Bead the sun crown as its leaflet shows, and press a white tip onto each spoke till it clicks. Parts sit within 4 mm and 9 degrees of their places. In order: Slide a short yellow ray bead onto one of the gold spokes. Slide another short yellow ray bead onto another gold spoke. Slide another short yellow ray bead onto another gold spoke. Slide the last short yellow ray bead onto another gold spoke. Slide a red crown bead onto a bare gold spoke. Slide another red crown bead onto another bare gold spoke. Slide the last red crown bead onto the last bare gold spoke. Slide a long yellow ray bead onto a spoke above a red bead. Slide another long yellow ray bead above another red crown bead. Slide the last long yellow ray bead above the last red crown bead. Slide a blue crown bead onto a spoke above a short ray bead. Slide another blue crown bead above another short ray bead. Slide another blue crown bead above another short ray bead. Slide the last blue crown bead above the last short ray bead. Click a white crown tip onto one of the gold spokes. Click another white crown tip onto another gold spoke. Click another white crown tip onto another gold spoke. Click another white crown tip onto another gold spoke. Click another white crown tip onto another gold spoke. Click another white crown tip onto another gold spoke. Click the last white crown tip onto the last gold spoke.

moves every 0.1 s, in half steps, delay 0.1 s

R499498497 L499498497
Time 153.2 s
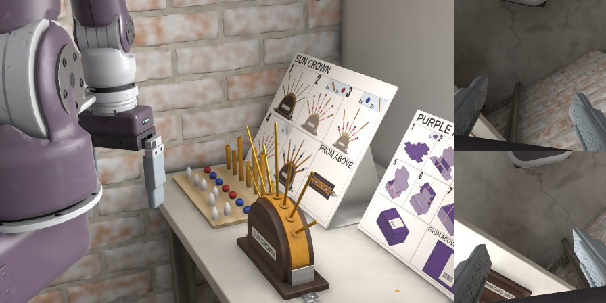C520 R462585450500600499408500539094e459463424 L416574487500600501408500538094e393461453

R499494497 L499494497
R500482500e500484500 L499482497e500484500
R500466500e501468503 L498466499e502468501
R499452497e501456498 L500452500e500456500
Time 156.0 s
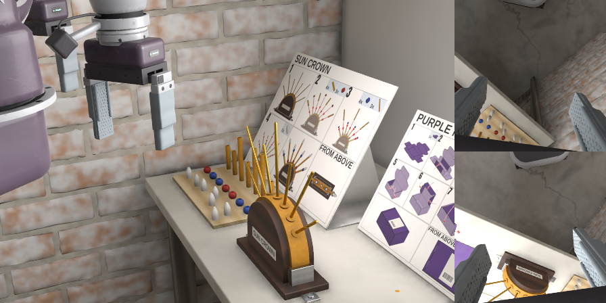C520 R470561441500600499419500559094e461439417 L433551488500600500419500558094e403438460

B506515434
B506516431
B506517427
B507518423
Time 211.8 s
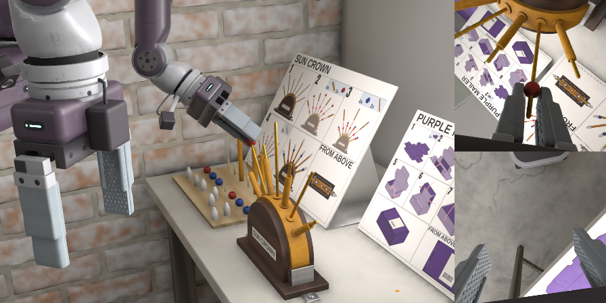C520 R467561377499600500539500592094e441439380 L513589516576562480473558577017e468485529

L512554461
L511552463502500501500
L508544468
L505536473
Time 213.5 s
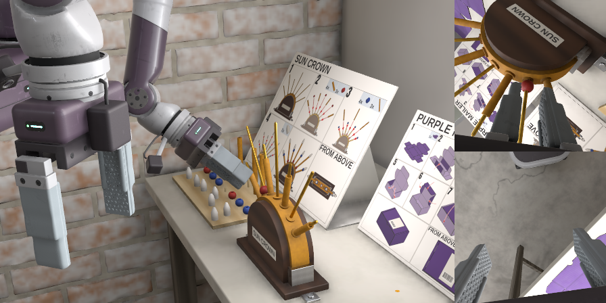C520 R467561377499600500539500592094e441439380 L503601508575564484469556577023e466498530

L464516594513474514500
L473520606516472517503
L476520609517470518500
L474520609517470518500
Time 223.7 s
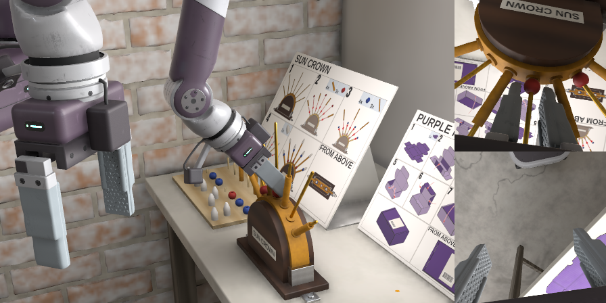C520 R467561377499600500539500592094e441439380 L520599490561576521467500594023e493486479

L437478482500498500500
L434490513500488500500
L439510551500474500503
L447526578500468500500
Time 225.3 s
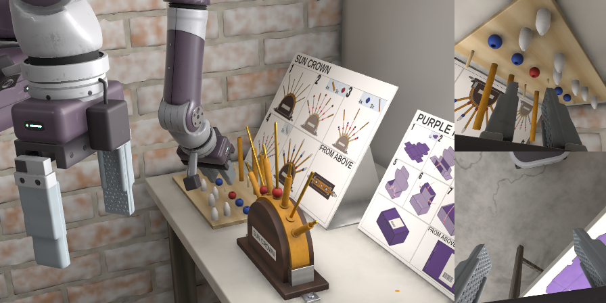C520 R467561377499600500539500592094e441439380 L497617549526577559409500541029e481505515

L507520526
L502510510
hold
L498498499
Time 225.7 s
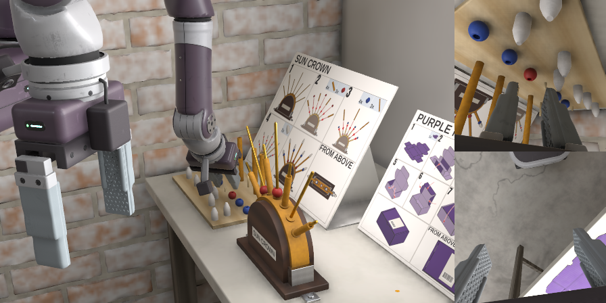C520 R467561377499600500539500592094e441439380 L498623556523577560407500536029e481510517

hold
L500500500
L503510506500498500500
L507520513
L509524518
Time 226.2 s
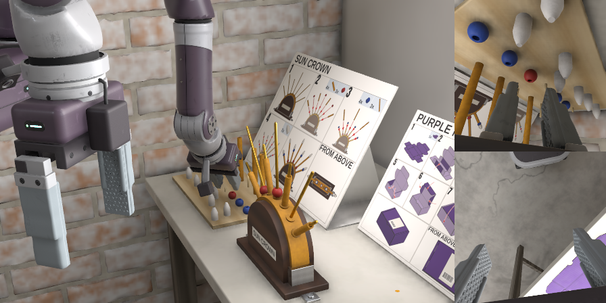C520 R467561377499600500539500592094e441439380 L499624557523577560406500535029e481513518

L508522520501500498500
L505518516
L502512510
L501506507
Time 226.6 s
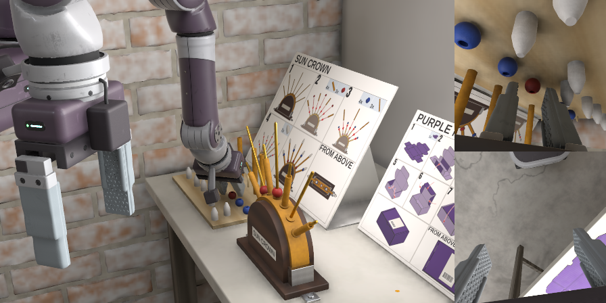C520 R467561377499600500539500592094e441439380 L501630561523576560406500535029e480518519

hold
L498500499
L498498499500500500484
hold
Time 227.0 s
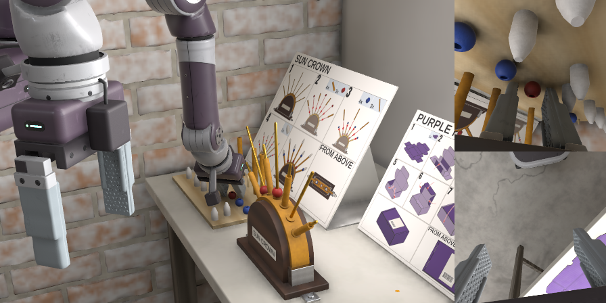C520 R467561377499600500539500592094e441439380 L501630562523576560406500535029e480519519

hold
L498498499
L498498499500500500496
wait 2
L498486499
L496472495
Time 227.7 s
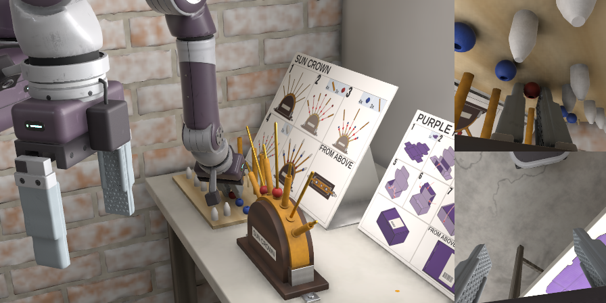C520 R467561377499600500539500592094e441439380 L501629562523576560406500535017e480518519

L490456488502502501500
L487448477504506502500
L475452448506512506500
L468460420511518510500
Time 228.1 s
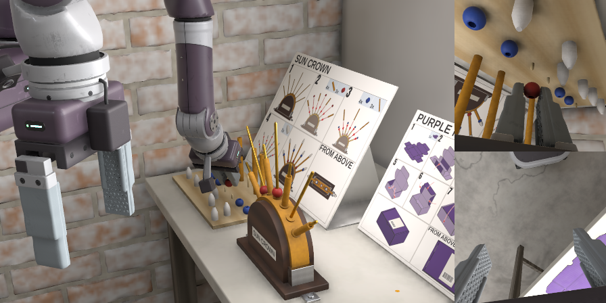C520 R467561377499600500539500592094e441439380 L498620556524576561408498540017e481508517

L473462406512522511500
L483462403512522511500
L497460403512522511500
L509458405514522512500
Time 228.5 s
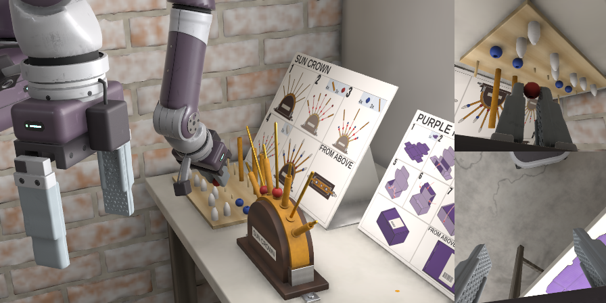C520 R467561377499600500539500592094e441439380 L495612535528572563416486553017e487502503

L520456407512520511500
L528456409511520513500
L533458409511522513500
L534458410512522511500
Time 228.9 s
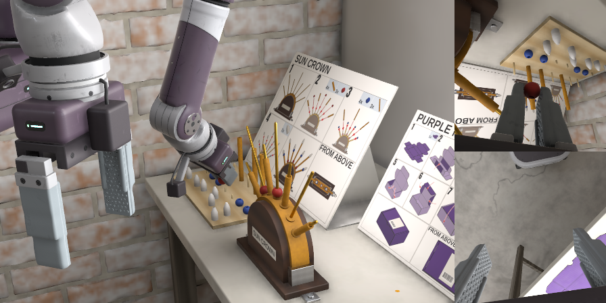C520 R467561377499600500539500592094e441439380 L500603515532570564427474564017e495496479

L534456410511520510500
L537456409511520510500
L535456408512520511500
L535456408512520511500
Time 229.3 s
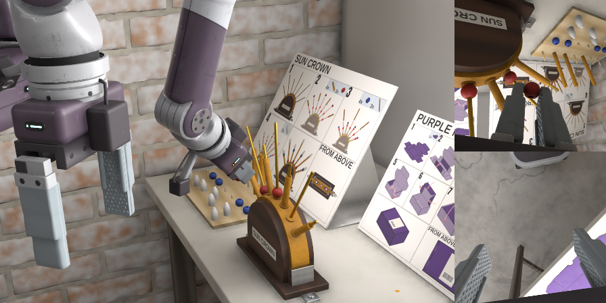C520 R467561377499600500539500592094e441439380 L508593495536567565440463571017e494487454

L537458409510520512500
L537458409510520512500
L537458409511520510500
L538458407511520510500
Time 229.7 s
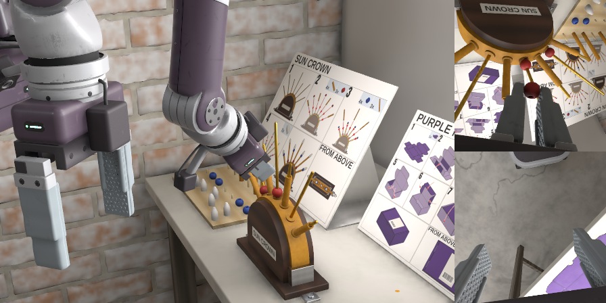C520 R467561377499600500539500592094e441439380 L515584475541565564455453576017e489479438

L538458407511520510500
L542460412511520510500
L557474440509516509500
L569490473507512508500
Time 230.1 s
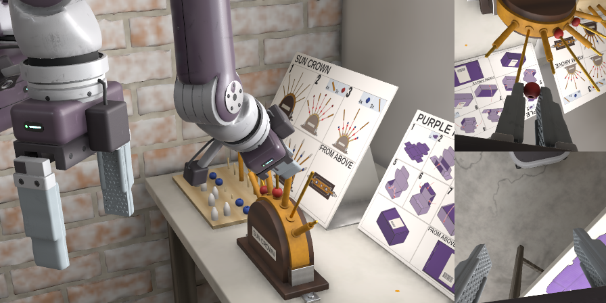C520 R467561377499600500539500592094e441439380 L525576457545563563469444577017e486474430

L557500499503508504500
L536504510500504500500
L514502507
hold
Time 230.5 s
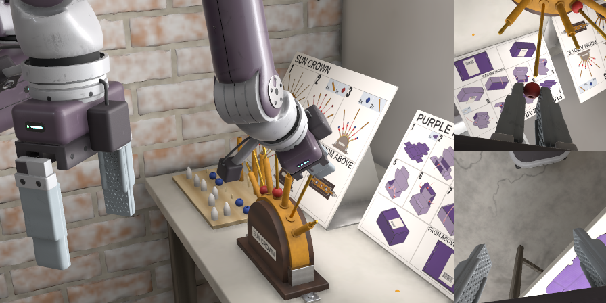C520 R467561377499600500539500592094e441439380 L534577457546563563473443577017e490476432

hold
hold
L497502505
L496508512
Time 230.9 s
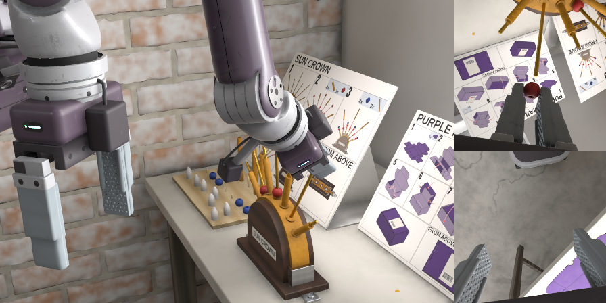C520 R467561377499600500539500592094e441439380 L534577458546563563473443577017e490476432

L495510513
L494510511
L492516511
L492522516
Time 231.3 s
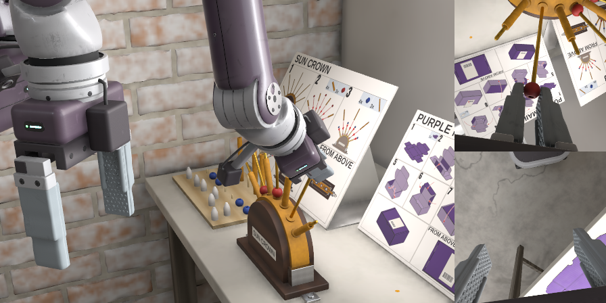C520 R467561377499600500539500592094e441439380 L533580460546563563473443577017e491478433

L491532522
L488540527
L485548533
L483552536
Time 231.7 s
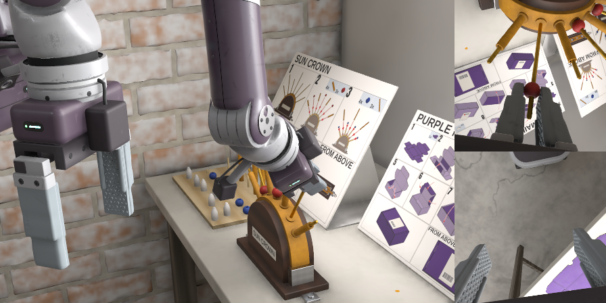C520 R467561377499600500539500592094e441439380 L531589466546563563473443577017e494486435

L483554536
L484552535
L487544529
L488536523
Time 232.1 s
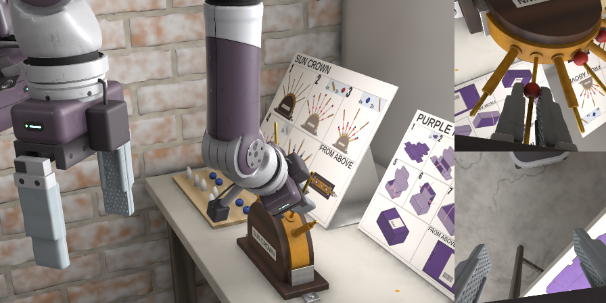C520 R467561377499600500539500592094e441439380 L528599473546563563473443577017e496494438

L492524516
L494514508500500500510
L496506503499500502506
hold
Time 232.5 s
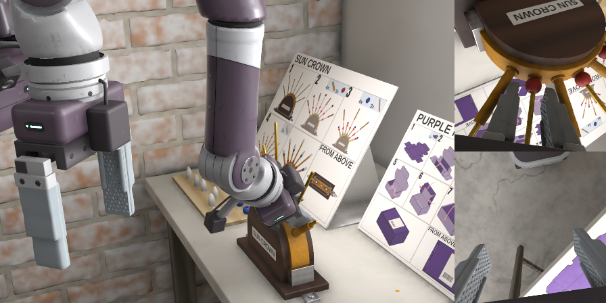C520 R467561377499600500539500592094e441439380 L527604476546563563473442577023e498500440

hold
hold
hold
hold
L486494493
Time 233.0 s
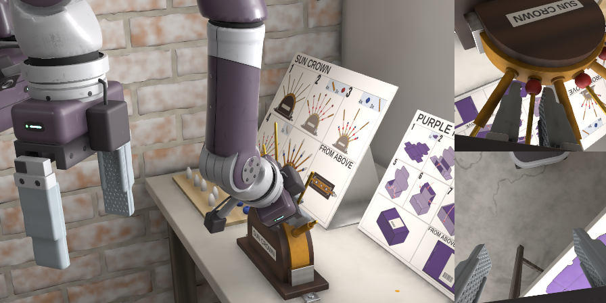C520 R467561377499600500539500592094e441439380 L527604476545563563473442577023e498500441

L472488485
L453482473
L440480473499500497500
L434490510494494494500
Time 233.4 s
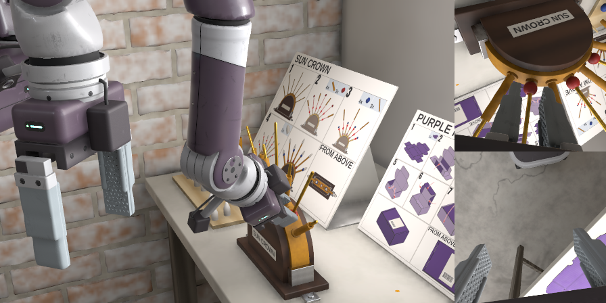C520 R467561377499600500539500592094e441439380 L518602471546563563473443577023e492497434

L436502557486490493500
L442510587482488491500
L449514597483488489500
L449516595483488489500
